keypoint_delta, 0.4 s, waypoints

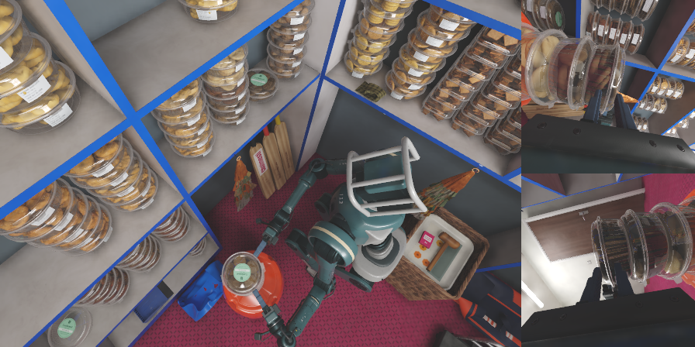R -14 1182 201, -58 2 -82, 0 100 2, 24. L -15 1181 43, -57 1 82, -1 -100 0, 24. Camera 1876, 0 89 46, 100 0 0

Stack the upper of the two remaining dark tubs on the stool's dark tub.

R524487543501488500501510500 L523484469502488502503510502
